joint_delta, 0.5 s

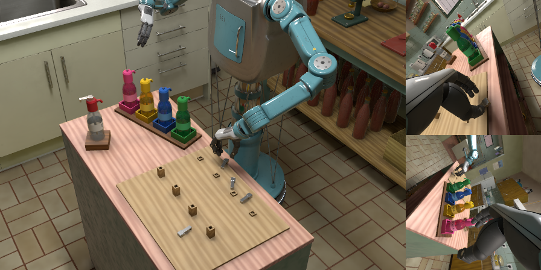R joints 29 42 -16 133 59 -76 -26, 437 -172 1110, 47 2 -88, 34 92 20, 67, tips 15 6 124, 21 88 126, 4 87 126. L joints 41 73 -55 83 114 -54 -68, 429 424 936, 0 0 -100, -53 85 0, 29, tips 15 -25 124, 24 -69 125, 7 -69 125. Torso joints 398. Base. Camera 1218 1477 2098, -42 -65 -63, -84 55 0

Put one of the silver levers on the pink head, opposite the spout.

Rt500500500i500500500 L479475498470501517471499t500499500i500501500m500501500 B500500500
